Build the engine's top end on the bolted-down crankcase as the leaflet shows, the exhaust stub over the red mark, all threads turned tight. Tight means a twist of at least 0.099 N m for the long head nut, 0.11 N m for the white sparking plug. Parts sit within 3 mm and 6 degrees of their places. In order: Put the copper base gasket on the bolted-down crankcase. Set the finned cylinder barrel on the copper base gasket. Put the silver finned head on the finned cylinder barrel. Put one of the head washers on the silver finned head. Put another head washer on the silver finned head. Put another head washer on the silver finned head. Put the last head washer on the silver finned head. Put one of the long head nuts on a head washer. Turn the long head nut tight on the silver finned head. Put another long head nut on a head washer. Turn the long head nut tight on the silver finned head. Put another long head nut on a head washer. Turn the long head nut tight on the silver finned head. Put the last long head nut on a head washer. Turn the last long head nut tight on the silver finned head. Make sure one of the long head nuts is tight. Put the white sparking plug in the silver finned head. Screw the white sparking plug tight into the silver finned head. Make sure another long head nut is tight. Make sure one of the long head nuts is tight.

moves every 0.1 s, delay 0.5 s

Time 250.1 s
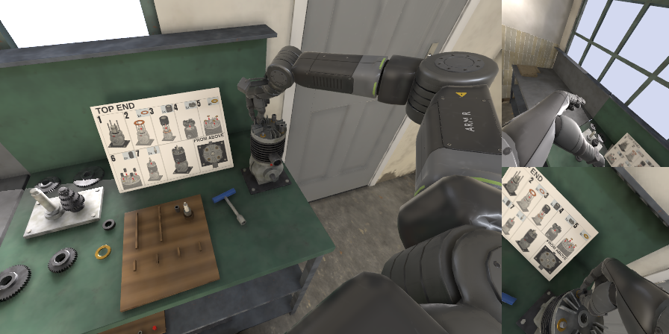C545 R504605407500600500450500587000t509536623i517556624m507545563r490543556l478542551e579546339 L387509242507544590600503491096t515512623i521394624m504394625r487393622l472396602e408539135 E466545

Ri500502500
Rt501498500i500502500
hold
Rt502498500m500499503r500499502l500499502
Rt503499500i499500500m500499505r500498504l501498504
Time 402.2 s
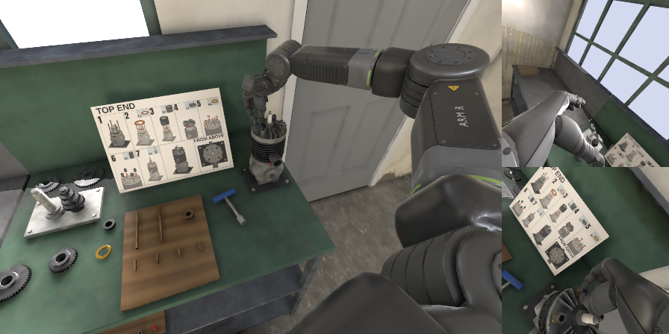C545 R505605407508600496438508578000t510538622i517558622m506545562r490543556l478541551e575543340 L387509242507543590600503491096t515512623i521394624m504394625r487393622l472396602e407539135 E466545

hold
R500500502501507500500
R500500502501511499500t516535479i504475486
R500499502501509499500e495493501
hold
Rt518536479
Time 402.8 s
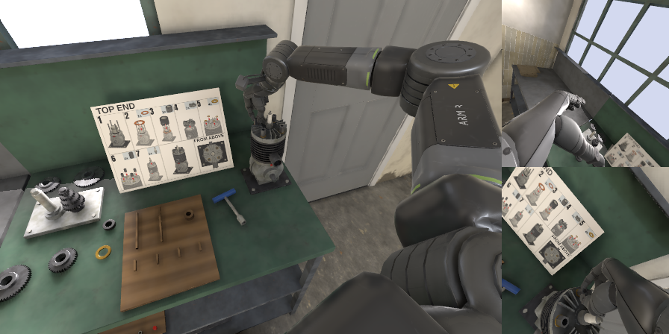C545 R505605407508600496445508583000t510538622i517557622m506545562r490543556l478541551e575542340 L387510242507544590600503491096t515512623i521394624m504394625r487393622l472396602e407539135 E466545

hold
hold
Rt510520492i501487494
Rt499500500i500499500
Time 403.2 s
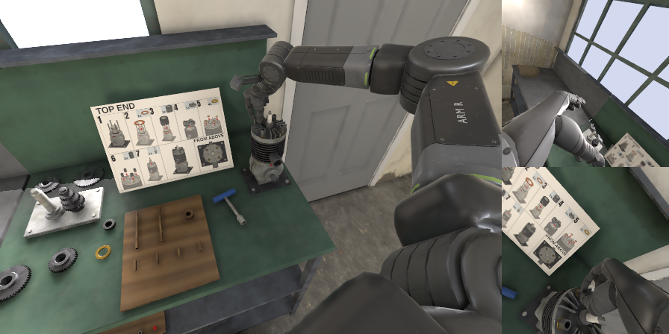C545 R504605407508600496454507588000t509537622i518557622m506545562r490543556l478541551e574541340 L387509242507544590600503491096t515512623i521394624m504394625r487393622l472396602e407539135 E466545

Rt500499500i500501500
Rt501499499i500502500
R501500501t502500499i500502500
hold
R500498500
R500495500t506501501i498506502m500498511r500497510l501498508
R500490500t507508499i499498500m500498509r500498508l501498506
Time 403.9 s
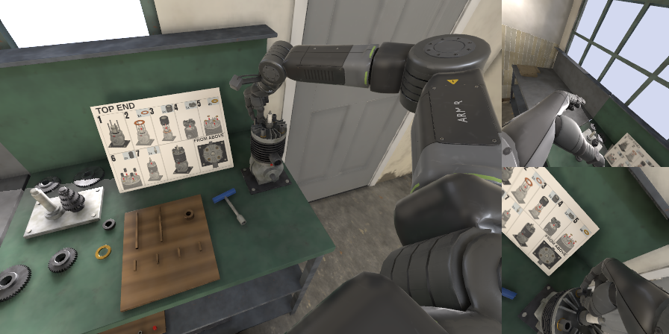C545 R504604407508600496454507589001t508535623i518557622m506545562r490543556l478541551e574540340 L387509242507544590600503491096t515512623i521394624m504394625r487393622l472396602e407539135 E466545

R499486500t506515496i500491498m500500503r500500503l501500502
R499482500t502492502i498503502m500501503r500500502l500500502
R500479500t500487503m500500502l500500502
R500477500m500500502
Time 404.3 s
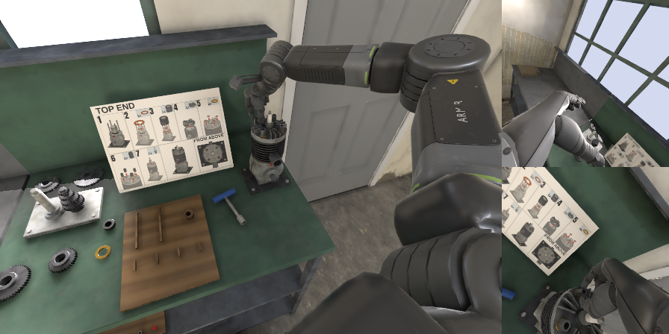C545 R505604407508600496454507589004t509534622i518560622m506545562r490543556l478541551e574540340 L387509242507544590600503491096t515512623i521394624m504394625r487393622l472396602e407539135 E466545

R500477500m500500502r500500502l500500501
R500482501i500501500
R499490501
hold
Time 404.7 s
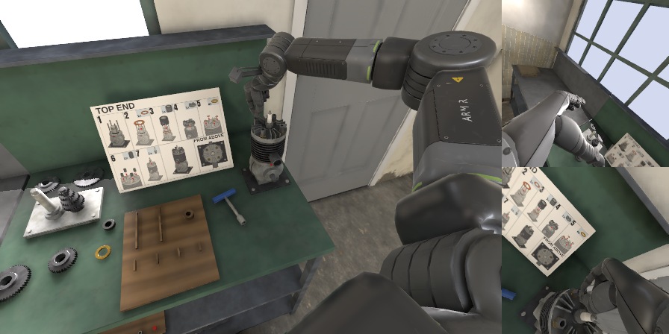C545 R505599407508600496454507589000t516541621i517558623m506544570r490541563l479540557e574539340 L387509242507544590600503491096t515512623i521394624m504394625r487393622l472396602e407539135 E466545

hold
R500500500
R499499499t500497500i500503500
R496493493504498503500t500492500i500508500
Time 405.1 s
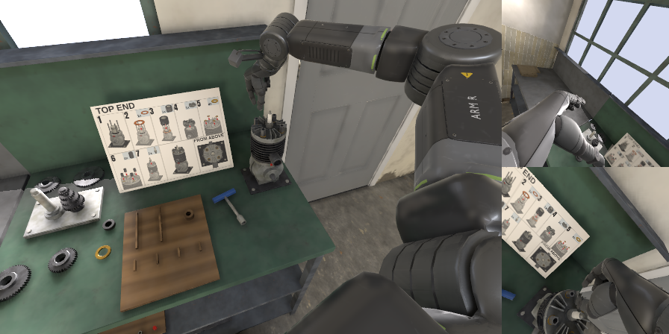C545 R505590407508600497454507589011t515528624i515566625m506543574r490540566l478539559e575536339 L387509242507544590600503491096t515512623i521394624m504394625r487393622l472396602e407539135 E466545

R492486486508496507500t500486500i500513500
R490479479511495510500i500511500
R489476476513494511500
R488474474514493511500e525502486
R487475475514493511500
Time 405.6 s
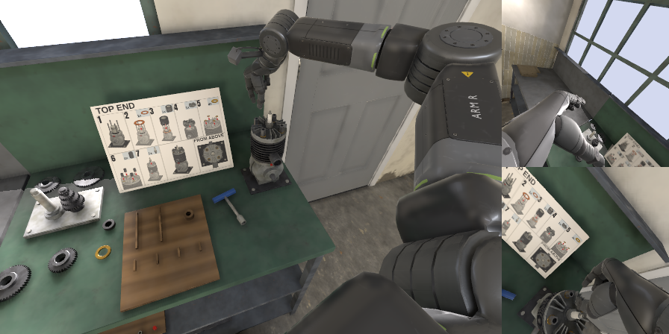C545 R505590407508600496454507589013t515527624i515566625m506544574r490540566l478539559e574536339 L387509242507544590600503491096t515512623i521394624m504394625r487393622l472396602e407539135 E466545

R486477475514493512500
R486478475514493512500
R485481474513494511500
R485484474513494511500
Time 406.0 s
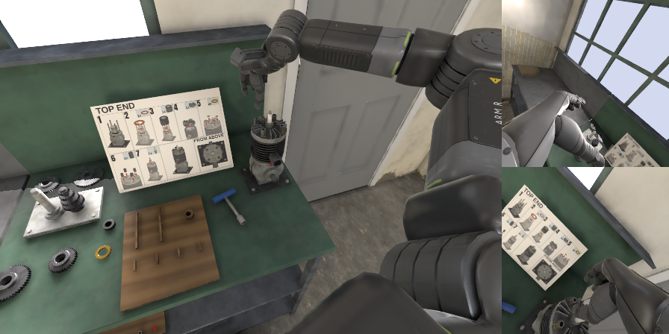C545 R501584401498600509450491586031t515515624i515579625m506544574r490540566l478539559e584537335 L387509242507544590600503491096t515512623i521394624m504394625r487393622l472396602e407539135 E466545

R487489477511494509500
R490494482508495507500
R494498491
R497500498
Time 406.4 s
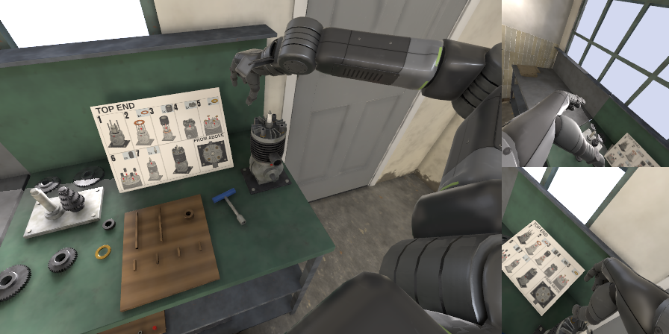C545 R495573391480594528445465576033t515514624i515580625m506544574r490540566l478539559e593540330 L387509242507544590600503491096t515512623i521394624m504394625r487393622l472396602e407539135 E466545

hold
R499500502500500500500
hold
hold
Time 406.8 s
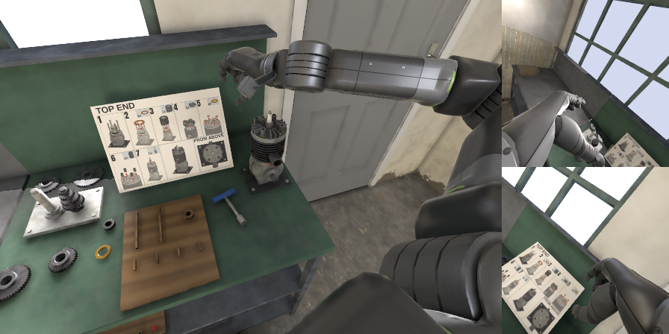C545 R488566380463583542446444563033t515513624i515580625m506544574r490540566l478539559e597544327 L387509242507543590600503491096t515512623i521394624m504394625r487393622l472396602e407539135 E466545

hold
hold
hold
hold
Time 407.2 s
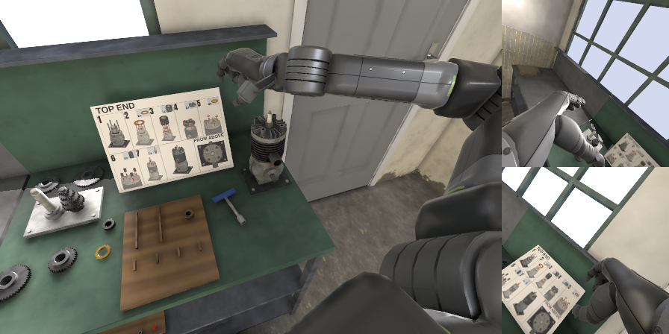C545 R488566379462582543446443562033t515513624i515580625m506544574r490540566l478539559e597544327 L387509242507544590600503491096t515512623i521394624m504394625r487393622l472396602e407539135 E466545

hold
hold
hold
hold
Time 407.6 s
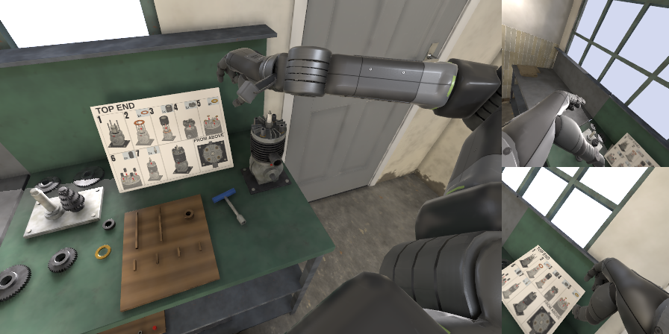C545 R488566379462582543446443562033t515513624i515580625m506544574r490540566l478539559e597544327 L387509242507544590600503491096t515512623i521394624m504394625r487393622l472396602e407539135 E466545

hold
hold
hold
hold
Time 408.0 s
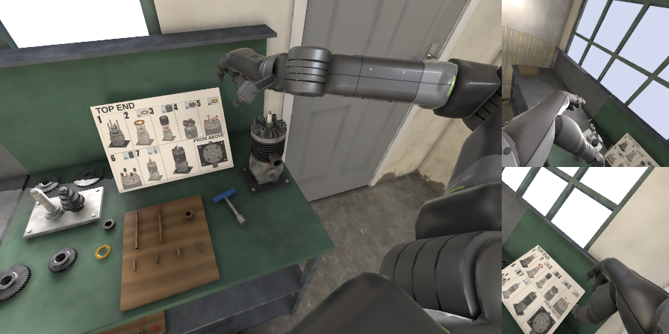C545 R488566379462582543446443562033t515513624i515580625m506544574r490540566l478539559e597544327 L387509242507544590600503491096t515512623i521394624m504394625r487393622l472396602e407539135 E466545

done
